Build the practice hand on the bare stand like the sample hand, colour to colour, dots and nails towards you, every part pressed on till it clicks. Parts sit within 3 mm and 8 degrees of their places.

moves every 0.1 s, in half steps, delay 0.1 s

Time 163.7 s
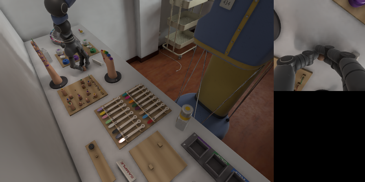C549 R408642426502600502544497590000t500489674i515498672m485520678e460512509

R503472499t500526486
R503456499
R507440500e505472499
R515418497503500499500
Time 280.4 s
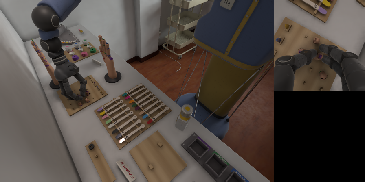C549 R422638364521593468452482414007t500483677i515508678m485517678e454528485

Rm500496499
Rm500495499
Rm500495498
R502492501
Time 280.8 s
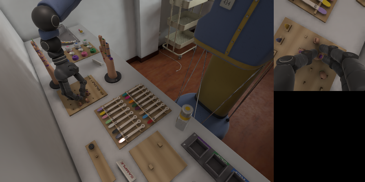C549 R422638364521593468452481414005t500485676i515508677m485516678e454528485

R502488501
R503486499
R503486499e500490496
R503490499e500490496
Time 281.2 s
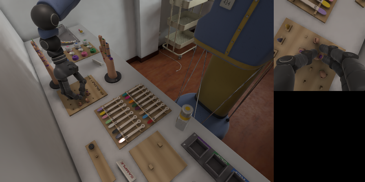C549 R422636364521593468452481414005t500485676i515508677m485516678e454527486

R503492499e499500497
hold
hold
R503486499t500507498i500498499m500493498
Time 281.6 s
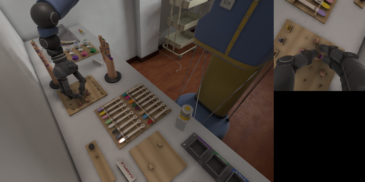C549 R422635364521593468452481414005t500485676i515508677m485516678e454525486

R503468499t500517492i500490495m500485494
R503446499t500527485i500481490m500476489
R503426499t500530482i500480489m500471486
R503408499i500485492m500470485e506456501
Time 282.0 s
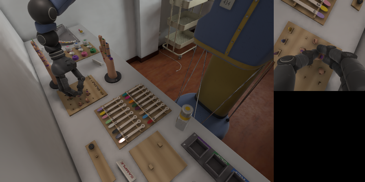C549 R422629364521593468452481414000t500488675i515500673m485517678e454523487

R506398501t500528484i500487493e508450502
R517396510500498504500e511452520
R534402522499498506500m500469485e514460540
R549412535497498505500e517468558
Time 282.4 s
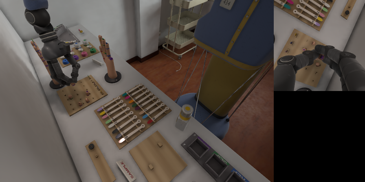C549 R423608365519593468452480414000t500489674i515498672m485517678e456512490

R559422546496496502500e520474569
R566430550496496502500
R569434549497496505500
R571440553497496505500
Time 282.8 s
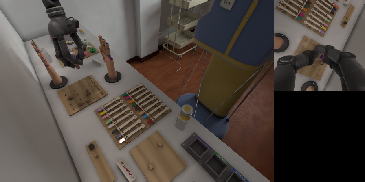C549 R435591374516592465455476414000t500489675i515498672m485517678e461505506

R575444555498496503500e528492576
R575448558498498503500e531492578
R578452557495496504500e534498580
R581460559495496504500e536506581
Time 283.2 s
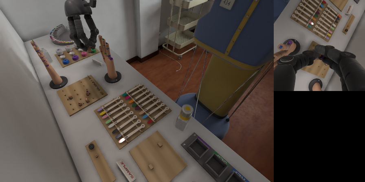C549 R450579387512592463458471414000t500489675i515498672m485517678e467503523

R577472559495496504500e536512577
R558506543498496503500t500527485e524524558
R535540523499498502500e511532537
R517562507
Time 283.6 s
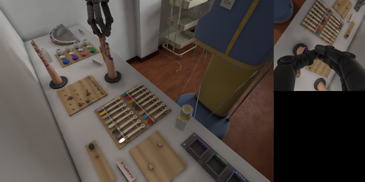C549 R465574399509591460461466414000t500489675i515498672m485517678e474505539

R506568501498498499500
R504570500
R503566502500500500500
R504552500e498520503
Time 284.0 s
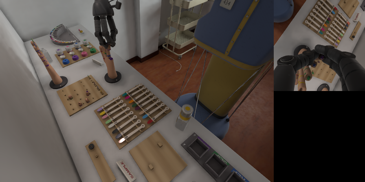C549 R467589400509591459462465414000t500489675i515498672m485517678e474512542

R504536500m500468484
R503516499
hold
hold
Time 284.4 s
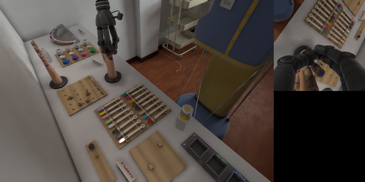C549 R467598400509591459462466414000t500489675i515498672m485517678e473515542

hold
R502498501498500499500
R498498503498500496500
R498500503
R502502501
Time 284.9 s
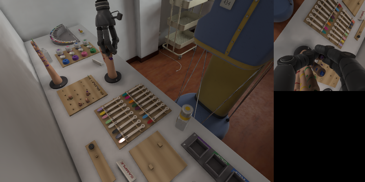C549 R466598400510590458461465415000t500489675i515498672m485517678e473516543

hold
R504500498t500526486m500468483
R503504499500492500500
R502508501500488500500
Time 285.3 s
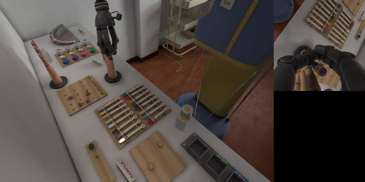C549 R466599400511590458461465415000t500489675i515498672m485517678e473517543

R501512498500506500500
R504514498500520500500
R501516498500504500500
R500514500500482500500
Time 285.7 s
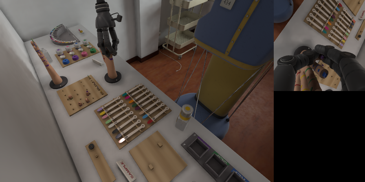C549 R466601400509590458459465416000t500489675i515498672m485517678e473518543

R500514500500490500500
R503516499500506500500
Rt500528483m500471487
R501514498503504499500
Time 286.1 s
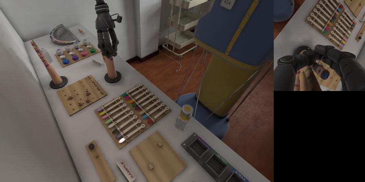C549 R466602401511590458463464414000t500490674i515498672m485517678e473518543

hold
hold
R503506499t500521489i500491495m500477491e502498501
R503498499t500507497i500497499m500492498
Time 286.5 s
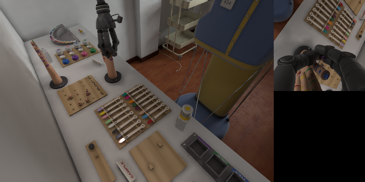C549 R466602401510590458461465415000t500491674i515498672m485518678e473518543

R500498496t500499500i500501500m500501500
R501494494t500498500i500502500m500502500
R501482494t500498500i500503500m500503500
R500468496t500498499i500504500m500503499
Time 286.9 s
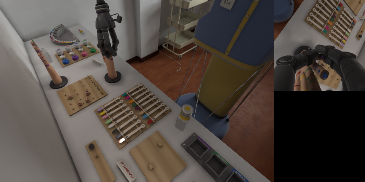C549 R466601400510591459461466415000t500487674i515499673m485519678e473517542

R501450498m500502500
R503436499m500499500
R504426500500496500500t500498501i500510503m500497501e508472502
R501420498501492503500t500497503i500514505m500496500e506464497
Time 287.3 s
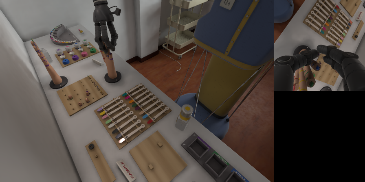C549 R466592400510590459461465415004t500485674i515503673m485522678e474514542

R499434495502482504500t500496502i500510504m500499499
R495452488503472506500t500503499i500500501m500496498
R492474482502468508500t500501500i500501501m500498500
R489488480502466508500t500506498i500497499m500494499
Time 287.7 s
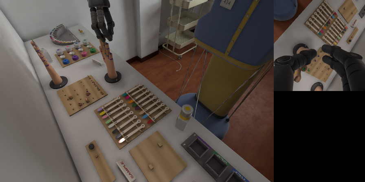C549 R465578399513591461474465410011t500483675i515514677m485518677e473506539

R489502480501466510500t500510496i500493497m500491497
R489510480501464510500t500497502i500503501m500501501e487486467
R487518479499466509500
R488522477498466511500
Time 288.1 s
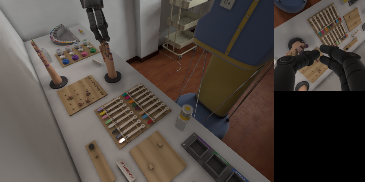C549 R462578395516592466501465406000t500490673i515510676m485512676e470503530

R486528476498466511500t500497501i500503501
R486532476498466511500
R487536474497466510500
R486538476497464510500e486504469
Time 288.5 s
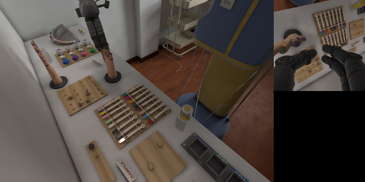C549 R458585390518593469528465410011t500482677i515516678m485516678e467502522

R485542475497464510500e486504469
R486544476495466509500e486510469
R486548476494466510500
R485548475494466510500
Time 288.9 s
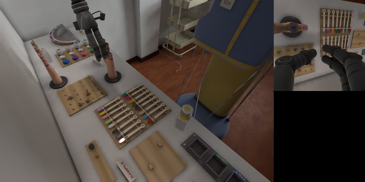C549 R455595384521594472553465423012t500482677i515516678m485516678e464503514

R486552476493464508500
R486554476493466508500
R487558479493466508500e487518467
R487558479492464507500e488518465
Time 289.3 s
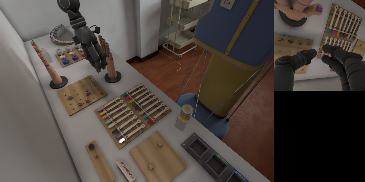C549 R451607379523594473573466441012t500482677i515516678m485516678e460507506

R487560479492464507500e487524467
R489564480492466507500e486528464
R489566482490466506500e487532467
R492566486490468506500e489528471
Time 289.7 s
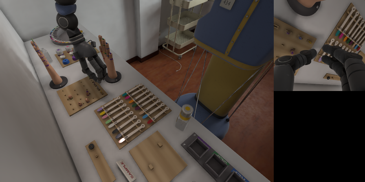C549 R448621374526593474588466466012t500482677i515516678m485516678e458511498

R494552490493476505500e492524474
R500534496496484502500
R503516499496492502500
hold
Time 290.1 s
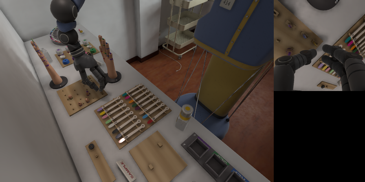C549 R446633372529592475593467485012t500482677i515516678m485516678e456515492

R503498499500500500500
hold
hold
R502504501
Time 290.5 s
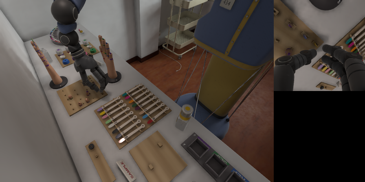C549 R446634372529592475593467487012t500482677i515516678m485516678e456516492

R502510501
R503514499
R503516499t500505500i500496500m500496500
R501512498i500495500m500495500
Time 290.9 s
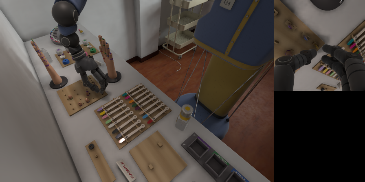C549 R446636372529592475593467486012t500482677i515516678m485516678e456517492

R501506498t500505500i500495500m500495500
R503500499t500505500i500495500m500495500
Rt500505500i500495500m500495500
Rt500502499i500498499m500498499
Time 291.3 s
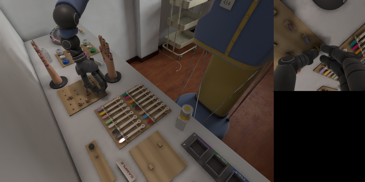C549 R446639372529592475593467486000t500488677i515511678m485511678e455519491

Rt500506497i500495498m500495498
Rt500510496i500493497m500493497
Rt500511496i500491497m500492497
Rt500509496
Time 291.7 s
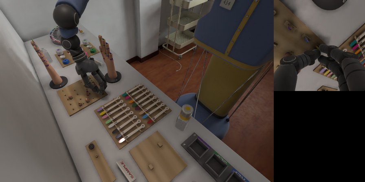C549 R446639372529592475593467486000t500493675i515508677m485506677e455519492

R503496499
R503488499i500491496
R503480499
R503476499
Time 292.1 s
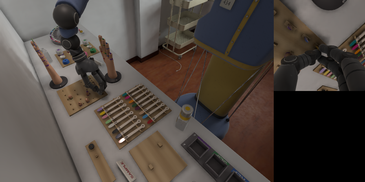C549 R446638372529592475593467486000t500494675i515507678m485505677e455518492

R503478499
R503484499
hold
hold
